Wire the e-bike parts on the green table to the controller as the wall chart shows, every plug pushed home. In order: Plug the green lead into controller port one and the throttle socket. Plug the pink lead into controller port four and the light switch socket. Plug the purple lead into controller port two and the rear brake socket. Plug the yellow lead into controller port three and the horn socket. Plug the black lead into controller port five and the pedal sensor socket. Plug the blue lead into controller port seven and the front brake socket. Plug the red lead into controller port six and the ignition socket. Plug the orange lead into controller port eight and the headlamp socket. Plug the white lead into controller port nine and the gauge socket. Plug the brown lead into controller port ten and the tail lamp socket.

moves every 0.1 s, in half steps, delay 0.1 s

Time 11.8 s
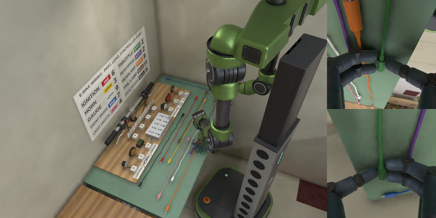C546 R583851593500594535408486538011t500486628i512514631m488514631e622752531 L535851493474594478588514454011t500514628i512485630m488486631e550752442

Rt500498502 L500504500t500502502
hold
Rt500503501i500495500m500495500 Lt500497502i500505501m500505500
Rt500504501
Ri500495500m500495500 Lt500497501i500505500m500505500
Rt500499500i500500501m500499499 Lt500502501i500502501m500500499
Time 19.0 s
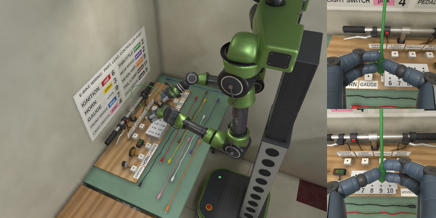C546 R479785549429563532537494593003t500491627i512511630m488511632e610752536 L463785513427559535547506588002t500509627i512490630m488489632e568751431

R502500498 L502500498
R502510500e500512500 L502510500e500512500
R502526500e500526500 L502526500e500526500
R502544500e500542500 L502544500e500542500
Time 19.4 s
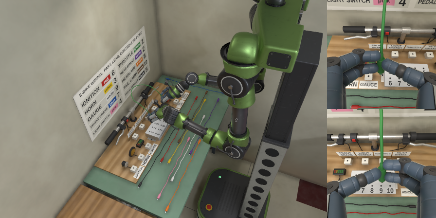C546 R479786549429563532537494593003t500491627i512511630m488511632e610752536 L463785513427559535547506588002t500509627i512490630m488489632e568752431

R502558500e500550500 L502558500e500550500
R502562500e500554500 L502562500e500554500
R502560500e500554500 L502560500e500554500
R502554500e500554500 L502554500e500554500
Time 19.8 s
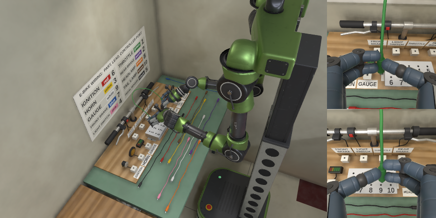C546 R479794549429563532537494593003t500491627i512511630m488511632e610760536 L463794513427559535547506588002t500509627i512490630m488489632e567759431

R502550500e500554500 L502550500e500554500
R502550498e500554500 L502550498e500554500
R502550498e500554500 L502550498e500554500
R502544498e500554500 L502546498e500554500
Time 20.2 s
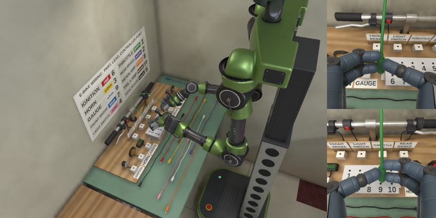C546 R479803549429563532538494593003t500491627i512511630m488511632e610768536 L463803513427559535547506588002t500509627i512490630m488489632e567768431

R502532500e500546500 L502532500e500546500
hold
R502504500
hold
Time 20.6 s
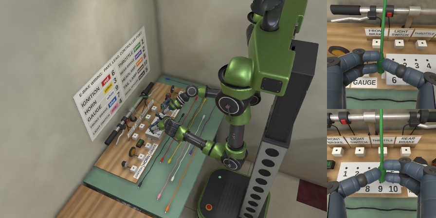C546 R479810549429563532538494593003t500491627i512511630m488511632e610776536 L463809513427559535547506588002t500509627i512490630m488489632e568776431

hold
R500500500500502500500 L500500500
R498500502 L496500502500502500500
R498500502502502500500
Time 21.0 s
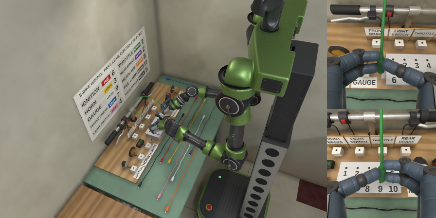C546 R479810549429563532538494593003t500491627i512511630m488511632e610776536 L463809513427559535547506588002t500509627i512490630m488489632e567776431

hold
hold
hold
hold
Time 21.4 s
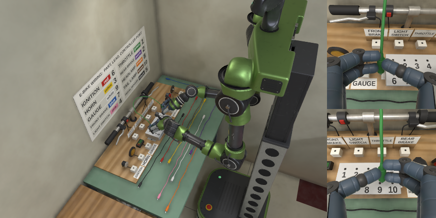C546 R478810550430563534538494592003t500491627i512511630m488511632e610776536 L462810513427559535547506588002t500509627i512490630m488489632e567776431

R502498498
L502500498
hold
hold
hold
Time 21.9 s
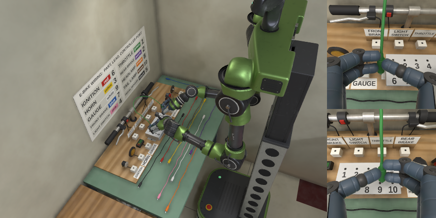C546 R478810550430563534539494592003t500491627i512511630m488511632e610776536 L462810513427559535547506588002t500509627i512490630m488489632e567776431

hold
hold
R479510511505500514500
R453522523512500527500
R430538534518500537500
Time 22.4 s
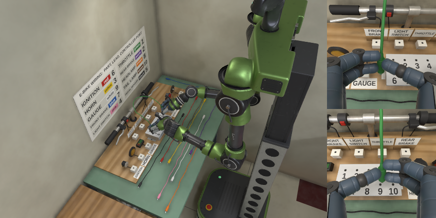C546 R476810550428560534539494592003t500491627i512511630m488511632e609776536 L462810513427559535547506588002t500509627i512490630m488489632e567776431

R422546537519500541500
R424552537518500539500t500511493i500489493m500487492
R430552536518502537500t500512492i500488493m500486492
R436558536516502531500t500513491m500485491
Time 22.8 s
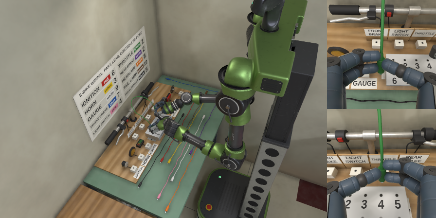C546 R463818556416539539539493592002t500491627i512511630m488511632e602777537 L462810513427559535547506588002t500509627i512490630m488489632e567776431

R436566536511502523500
R444566534507502516500
R458554527
R475536516
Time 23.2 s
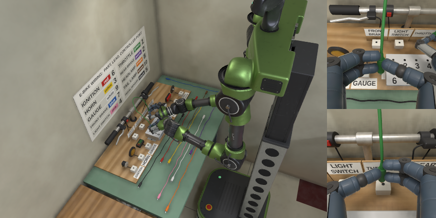C546 R452828562413525542541493591002t500491627i512510630m488511632e587775540 L462810513427559535547506588002t500509627i512490630m488489632e567776431

hold
Rt500510494i500490494m500488493
Rt500509495i500491495m500489493
R502498500
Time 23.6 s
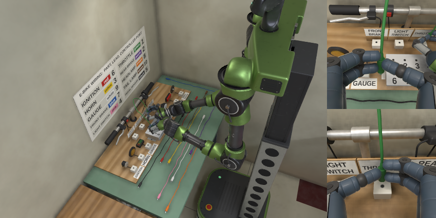C546 R450831563413524542542493591002t500491627i512510630m488511632e580773542 L462810513427559535547506588002t500509627i512490630m488489632e567776431

hold
hold
hold
R500508500504500498500
R500518500
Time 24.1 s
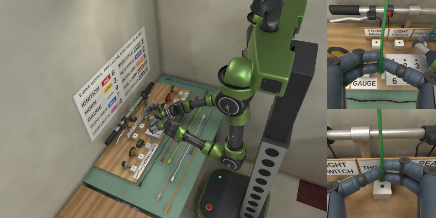C546 R450832563413524542542493591002t500491627i512510631m488511632e580773542 L462810513427559535547506588002t500509627i512490630m488489632e567776431

R498524500504500498500
R500524500
R502518500
R504516498
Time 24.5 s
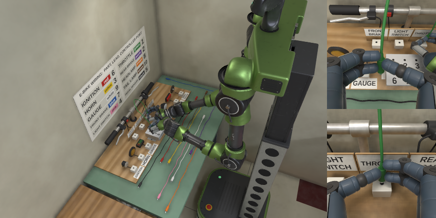C546 R450835563413525542542491591002t500491627i512510631m488511632e577772542 L462810513427559535547506588002t500509627i512490630m488489632e567776431

R510516497t500510494
R514518495t500511493i500490494m500487492
R516520495t500513492i500488493m500486491
R514522497t500513491m500485491
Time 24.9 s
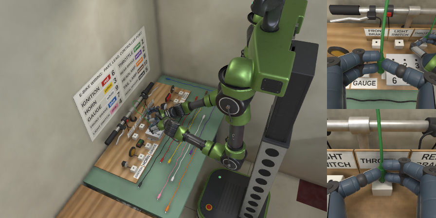C546 R450836563413524543542490590002t500491627i512510630m488511632e575771542 L462810513427559535547506588002t500509627i512490630m488489632e567776431

R514524497500500498500m500485490
R512526499
hold
R510520501
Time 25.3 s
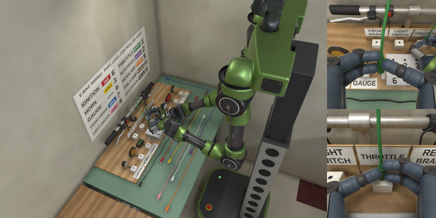C546 R450838563412523542541490591002t500491627i512510630m488512632e574771542 L462810513427559535547506588002t500509627i512490630m488489632e567776431

hold
hold
hold
R510518501
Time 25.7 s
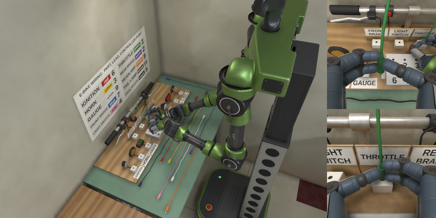C546 R450838563412523542541490591002t500491627i512510630m488512632e574771543 L462810513427559535547506588002t500509627i512490630m488489632e567776431

R506510500t500511493i500490494m500486491
R502502500t500504498i500496497m500493495
R502500500t500496502i500503500m500500498
R508498498t500493503i500505501m500502499 L500498500
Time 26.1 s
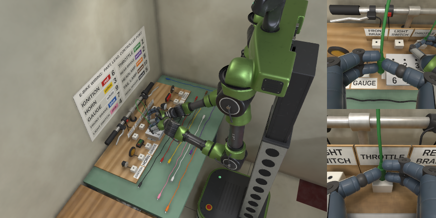C546 R450838563413524542541490591002t500491627i512510630m488512632e574771542 L462810513427559535547506588002t500509627i512490630m488489632e567776431

R533486484t500492503i500505501m500503499
R560472470i500504501 L502500504500500502500
R584458461t500498501 L502510528507500514500
R592448460t500501500i500500501 L501524554512500529500
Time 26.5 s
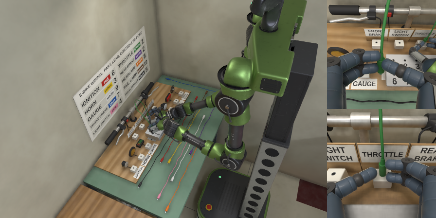C546 R454837561413525542541490591013t500484629i512514631m488514631e582774541 L462810513427559535547506588002t500509627i512490630m488489632e567776431

R592446460498500498500t500501500i500499500 L496542564518502539500
R588444464496500492500 L488554561519502543500t500490494m500512493
R580446473495500488500 L479562543519500541500t500488493i500510494m500513492
R575450479493500486500 L476566530516498537500t500487491i500512493m500515491
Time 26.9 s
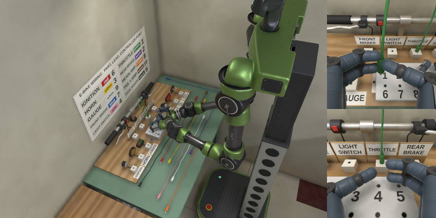C546 R469828554413527542541490591013t500484630i512515631m488515631e603777537 L461815523418541540547507588002t500509627i512490630m488489632e565776432

R566454498493500484500 L475564518514498531500t500486490
R554458527491500481500 L479556509509498521500t500487491
R539466548491500481500 L482544505505498514500t500490494i500509495m500512493
R523480543493502484500
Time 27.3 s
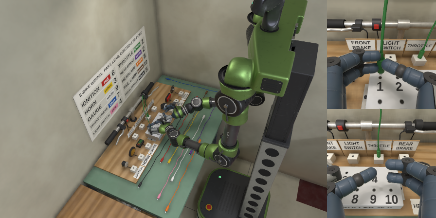C546 R480821553416536540540491591013t500484630i512514631m488515631e616776535 L457825527412522543545508589002t500509627i512490630m488489632e558777437

hold
R504498508
R502498500500500500500
hold
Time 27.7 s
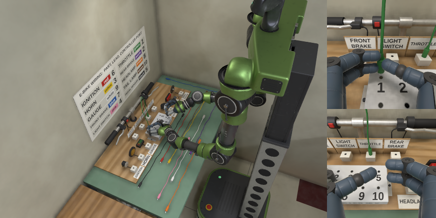C546 R483819558419543539540491591013t500484630i512514631m488515631e617776534 L455828528411519542544508589002t500509627i512490630m488489632e556777439

hold
R502500500
hold
L502502500
L502506500502502502500
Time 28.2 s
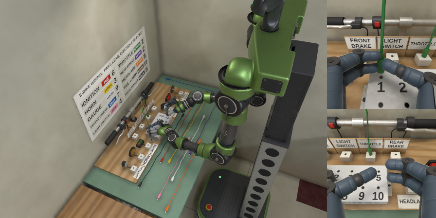C546 R483819558419543539539491591013t500484630i512514631m488515631e618776534 L455828528411519542544508589002t500509627i512490630m488489632e556777439

L502510500504502506500
L500512500506502508500
L500514500506500508500
L500516500
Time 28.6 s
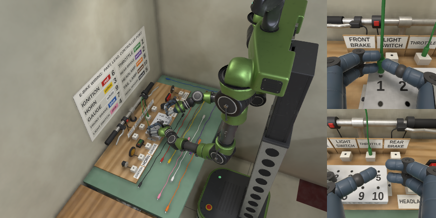C546 R483819558419543539539491591013t500484630i512514631m488515631e618776534 L455830528411516543545508589002t500509627i512490630m488489632e554776440

L500518500
L502518500
L504518498
L506520496t500489493i500510494m500513492
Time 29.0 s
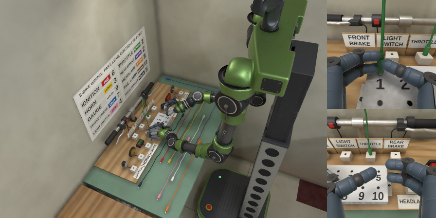C546 R483819558419543539539491591013t500484630i512514631m488515631e618776534 L455832528411514543545507589002t500509627i512490630m488489632e552776442

L506524496t500487491i500512493m500515491
L508528494t500486490i500512492m500516490
L508528494
L508522494
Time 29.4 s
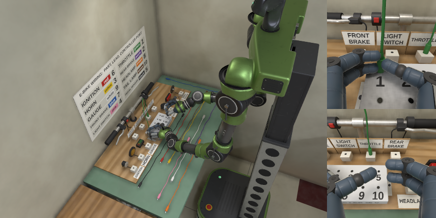C546 R483819558419543539539491591013t500484630i512514631m488515631e617776534 L455834528411513543545507589002t500509627i512490630m488489632e551776443

hold
hold
hold
hold
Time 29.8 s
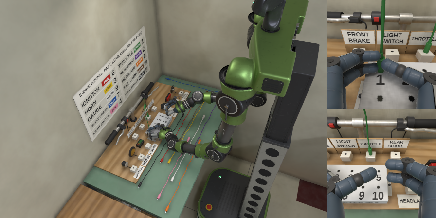C546 R483818558419543539539491591013t500484630i512514631m488515631e617776534 L455834528411512544545507589002t500509627i512490630m488488632e550776443

L504510498t500487491i500512493m500515490
L502500500t500492495i500508495m500510493
L504498500t500501500i500500499m500502497
L506496498t500506502i500496500m500498498
L519480491500500498500t500507503m500497499
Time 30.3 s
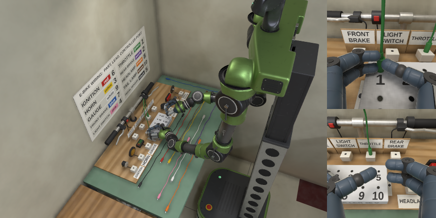C546 R483819558419543539539491591013t500484630i512514631m488515631e617776534 L455834528411514543544507589003t500509627i512490630m488488632e551776443

L533460486500500496500t500508503i500496501m500497499
L543440481495500488500t500503502m500498500
L545432481491500481500t500501500i500499500
L543428479489500477500
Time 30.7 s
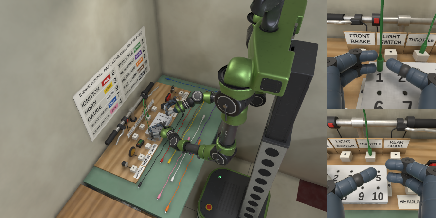C546 R483819559419543539539491591013t500484630i512514631m488515631e618776534 L459830527412517543545506589014t500516630i512486631m488485631e558777437

L539434478488500475500
L527454480491498481500
L515476487
hold
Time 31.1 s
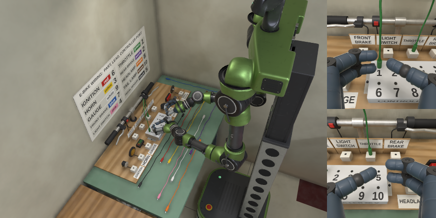C546 R483819558419543539539491591013t500484630i512514631m488515631e617776534 L466819523415531542546506588013t500516630i512485630m488485631e567776429

hold
hold
hold
R502494498 L502494500
R502482498e500484500 L502482500e500484500
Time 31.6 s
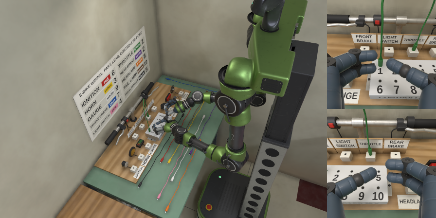C546 R483819559419543539539491591013t500484630i512514631m488515631e617776534 L466819523415533541546506589013t500516630i512485630m488485631e568776428

R502470498e500472500 L502470500e500472500
R502466500e500464500 L502466500e498464500
R502476500e500474500 L502476500e498474500
hold
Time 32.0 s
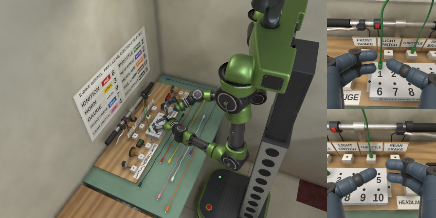C546 R483815558419543539539491591013t500484630i512514631m488515631e618772534 L466815523415533541546506589013t500516630i512485630m488485631e568772428

hold
hold
R515498489505492492500 L511496481488508499500
R531498478511484481500 L520498463476518496500
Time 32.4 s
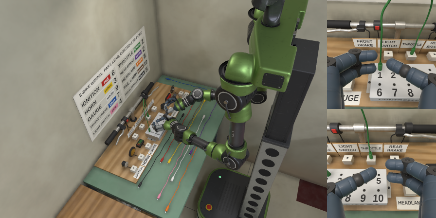C546 R483814558419543539539491592013t500484630i512514631m488515631e617771534 L466813523415533541546506589013t500516630i512485630m488485631e567771428

R542498469516478473500 L526498442466524494500
R546500465518478469500 L526502428461526492500
R544504463518478467500 L523504418461524492500
R542506461518478467500 L518506411459524493500
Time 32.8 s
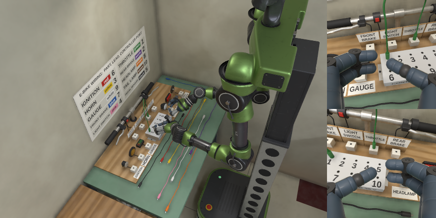C546 R489814553421552534526478594013t500484630i512514631m488515631e621770533 L470813514422543545558520579013t500516630i512485630m488485631e572770426

R542508461518476469500 L514508405459524493500
R542508459518476469500 L510508401459526491500
R541510457516476469500 L507510395461526490500
R539510453516476467500 L505510391461526492500
